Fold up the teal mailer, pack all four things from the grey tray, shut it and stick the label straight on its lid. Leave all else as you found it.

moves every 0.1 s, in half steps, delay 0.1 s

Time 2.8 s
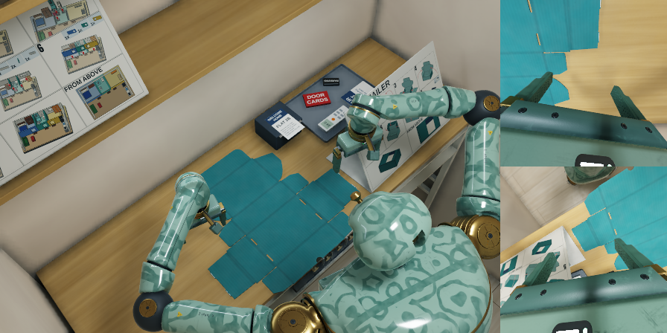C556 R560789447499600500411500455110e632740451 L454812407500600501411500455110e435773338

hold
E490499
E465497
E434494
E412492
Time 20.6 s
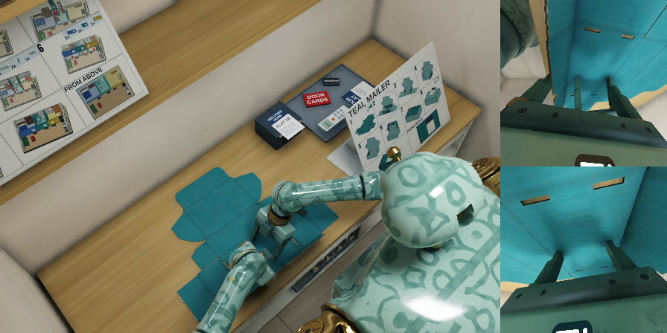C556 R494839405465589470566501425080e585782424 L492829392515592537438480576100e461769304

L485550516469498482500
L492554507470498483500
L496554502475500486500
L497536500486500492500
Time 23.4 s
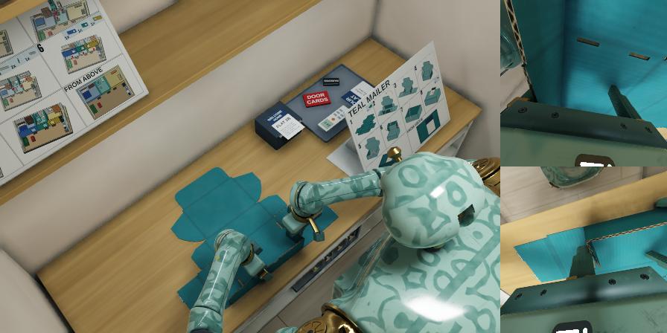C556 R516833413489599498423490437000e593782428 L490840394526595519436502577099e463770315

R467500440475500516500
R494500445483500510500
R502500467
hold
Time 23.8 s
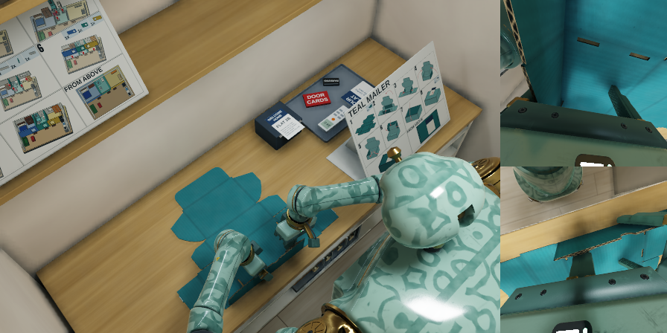C556 R513832403481597486424477439000e594785425 L491840394526595519436502577100e463770315

R499502492497498500500
R496504499
R474504531502500497500
R453504572509500494500
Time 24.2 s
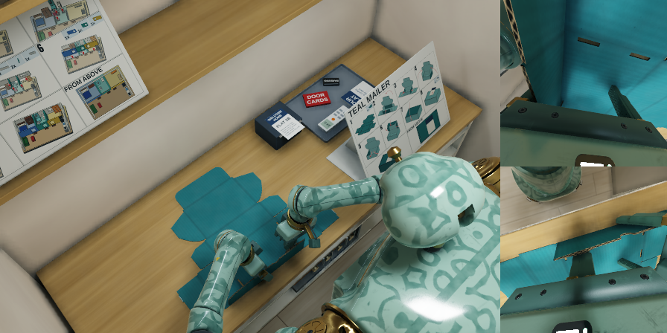C556 R511833405481597486424477439000e592784425 L490840394526595519436502577100e463770315

R456504602513500492500
R477506610513500492500
R506508612511500488500
R526510612511500486500
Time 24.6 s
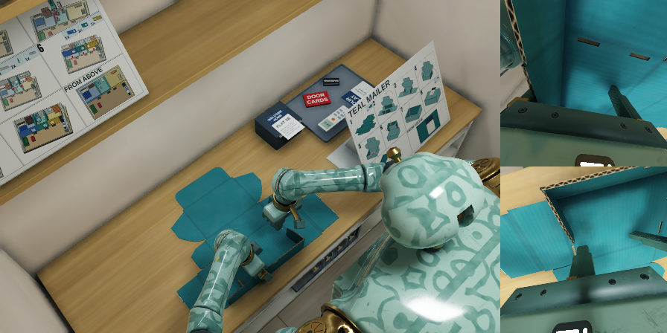C556 R507834429489599496423489437000e585778430 L490840394526595519436502577099e463770315

R536512612509502484500
R538514606509502484500
R532522584507500488500
R521532558504500491500
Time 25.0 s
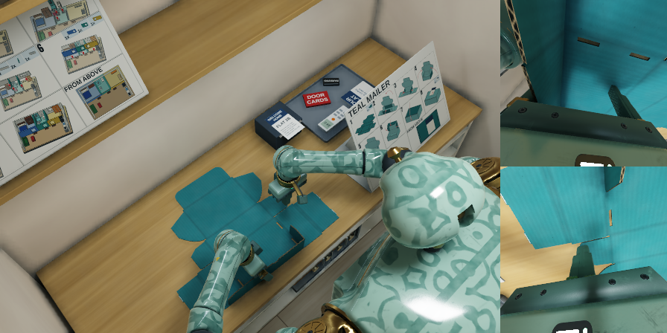C556 R514836447498600501422499437000e586774435 L490840394526595519436502577099e463770315

R509534532504500495500
R502528511
R498518503
hold
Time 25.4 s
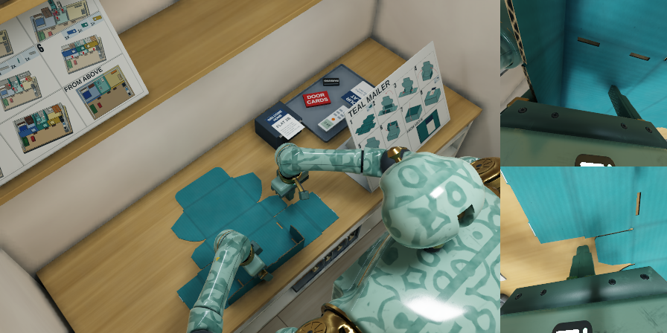C556 R515841451500600502422502437000e585774434 L490840394526595519436502577100e463770315

hold
R488506486
R480504473500502500500
R479504472
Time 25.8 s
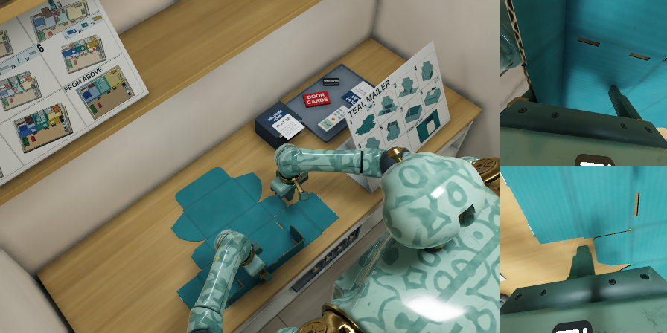C556 R514841449500600503422502437000e583774433 L490840394526595519436502577099e463770315

R485504484
R487498490
R487490490
R486476489500500507500
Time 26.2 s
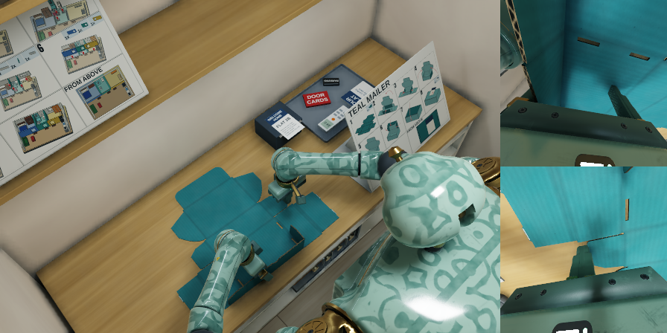C556 R513840448501600504422503438000e583774433 L490840394525595519436502577099e463770315

R482466487499500514500
R478462483500498520500
R470458480501498526500
R459460472501498528500
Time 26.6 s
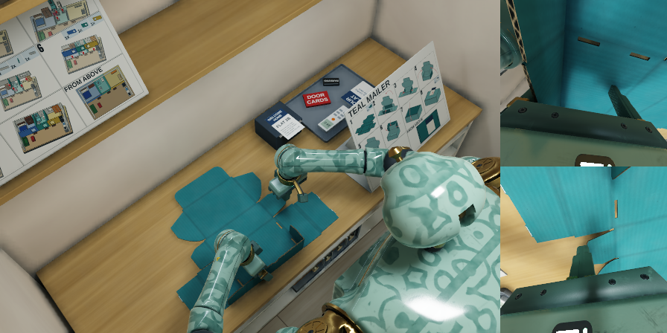C556 R511832446489599506422495437000e588775435 L490840394525595519436502577099e463770315

R450466467501496528500
R440482460502496527500
R437496458505496526500
R438516456505496526500
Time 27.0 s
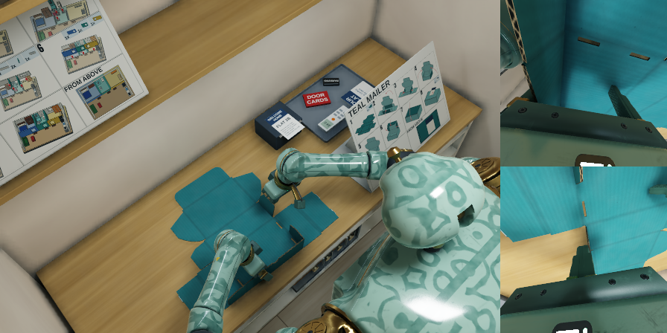C556 R498828436468594509427481434000e588777432 L490840394525595519436502577099e463770315

R443534460504494525500
R452548467502494521500
R464552475502496517500
R478538486
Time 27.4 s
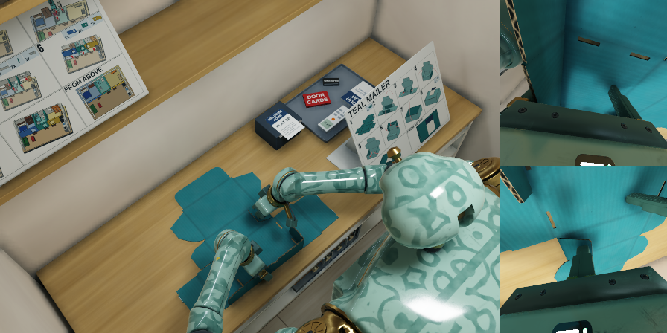C556 R489837430455589510432473432000e586781426 L490840394525595519436502577099e463770315

R489522494
hold
R501502498501494498511
R513470482505468494500
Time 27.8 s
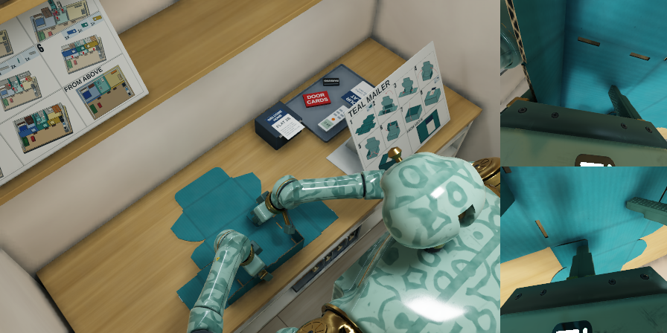C556 R488837429454588510433473431009e585782425 L490840394525595519436502577099e463770315

R529436464510442487524
R534426458512426487500
R534440458514422488526
R533452460513422490500
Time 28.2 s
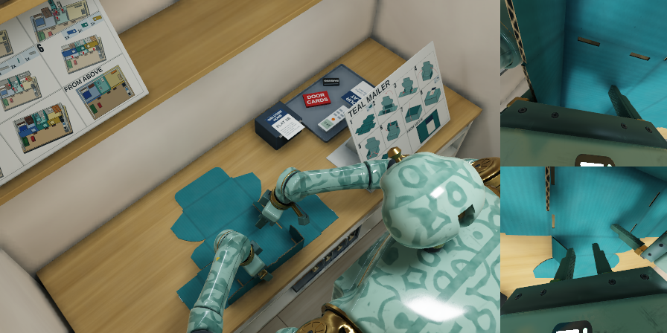C556 R495824421460592498471485405059e589777433 L490840394525595519436502577099e463770315

R534460461512420491524
R537466458513420492500
R539474452512420494519
R540488437508420496500
